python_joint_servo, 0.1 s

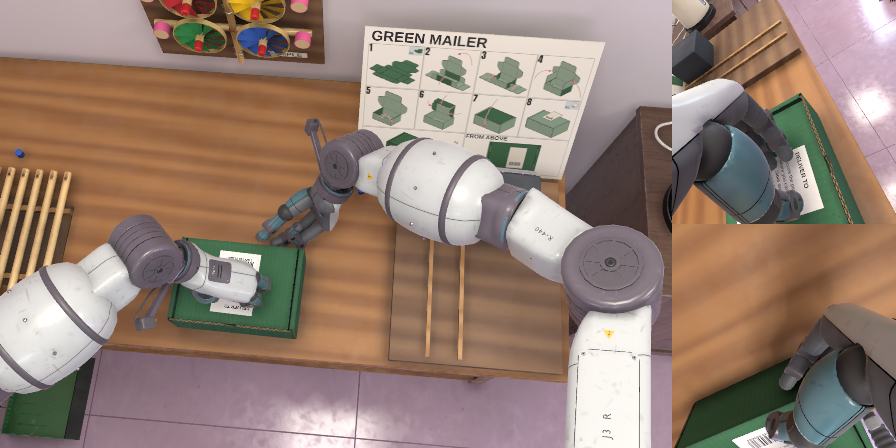R joints 97 16 -111 73 -54 60 -71, 660 150 909, -44 82 -37, 2 -40 -92, 15, tips 21 33 153, 23 83 155, 9 54 93. L joints 60 60 -59 114 86 -68 -43, 540 217 937, 3 14 -99, -4 99 14, 34, tips 21 -30 153, 30 -85 155, 6 -85 154. Torso joints 539. Base. Camera 281 18 2100, 32 1 -95, 2 -100 0
right.servo_j([1.685, 0.287, -1.940, 1.275, -0.946, 1.049, -1.237])
right.gripper.move(0.015)
right.move_thumb(0.021, 0.033, 0.153)
right.move_index(0.023, 0.083, 0.155)
right.move_middle(0.009, 0.054, 0.093)
left.servo_j([1.040, 1.047, -1.025, 1.998, 1.503, -1.181, -0.756])
left.gripper.move(0.034)
left.move_thumb(0.021, -0.030, 0.153)
left.move_index(0.030, -0.085, 0.155)
left.move_middle(0.006, -0.085, 0.154)
torso.move(0.539)
base.move(0.000, 0.000, 0.000)

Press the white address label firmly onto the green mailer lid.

right.move_index(0.023, 0.082, 0.155)
right.move_middle(0.008, 0.054, 0.093)
left.servo_j([1.020, 1.048, -1.035, 2.003, 1.478, -1.171, -0.745])
left.gripper.move(0.035)
left.move_thumb(0.021, -0.031, 0.153)
left.move_index(0.030, -0.085, 0.154)
left.move_middle(0.006, -0.086, 0.154)
